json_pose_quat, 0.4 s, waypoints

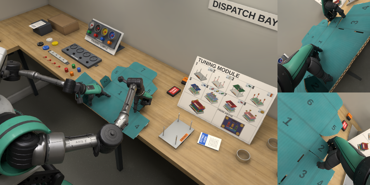R 628 -177 915, -27 -6 -96, 96 9 -27, 41, tips 15 9 124, 15 85 126, 6 44 74, -10 40 66, -22 39 59. L 530 41 899, 25 -1 -97, -89 39 -24, 72, tips 14 12 122, 15 -105 124, 6 -43 74, -10 -41 66, -22 -39 60. Base. Camera -51 -802 1886, 54 50 -68, 68 -73 0
{"right": {"position": [0.628, -0.177, 0.915], "rotation": [0.081, -0.667, -0.732, 0.113], "gripper": 0.041, "thumb": [0.015, 0.009, 0.124], "index": [0.015, 0.085, 0.126], "middle": [0.006, 0.044, 0.074], "ring": [-0.010, 0.040, 0.066], "little": [-0.022, 0.039, 0.059]}, "left": {"position": [0.530, 0.041, 0.899], "rotation": [0.106, -0.549, 0.826, -0.073], "gripper": 0.072, "thumb": [0.014, 0.012, 0.122], "index": [0.015, -0.105, 0.124], "middle": [0.006, -0.043, 0.074], "ring": [-0.010, -0.041, 0.066], "little": [-0.022, -0.039, 0.060]}, "base": [0.000, 0.000, 0.000]}

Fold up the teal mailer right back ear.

{"right": {"position": [0.628, -0.171, 0.921], "rotation": [0.106, -0.661, -0.733, 0.125], "gripper": 0.040, "index": [0.015, 0.084, 0.126], "little": [-0.021, 0.039, 0.060]}, "left": {"position": [0.534, 0.042, 0.888], "rotation": [0.036, -0.554, 0.831, -0.026], "gripper": 0.057, "thumb": [0.017, 0.008, 0.123], "index": [0.016, -0.106, 0.123], "little": [-0.021, -0.039, 0.059]}}
